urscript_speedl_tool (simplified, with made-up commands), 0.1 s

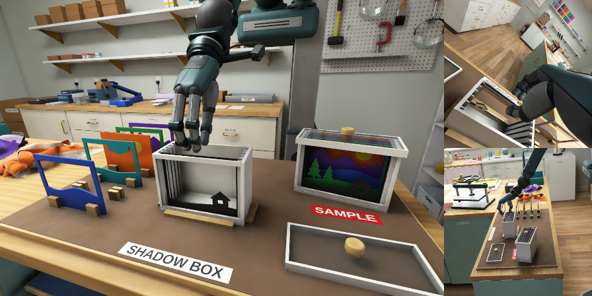R -41 106 331, -3 100 -9, -36 -10 -93, 25, tips 15 28 124, 22 68 125, 4 67 125. Base. Camera 263, -1 34 94, 100 3 0

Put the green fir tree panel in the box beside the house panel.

speedl(in_tool([0.003, -0.166, -0.029, 0.00, 0.00, 0.00]), a=5)
rq_move(186)
set_thumb([0.000, 0.000, 0.000])
set_index([0.000, 0.000, 0.000])
set_middle([0.000, 0.000, 0.000])
set_base([0.000, 0.000, 0.00])
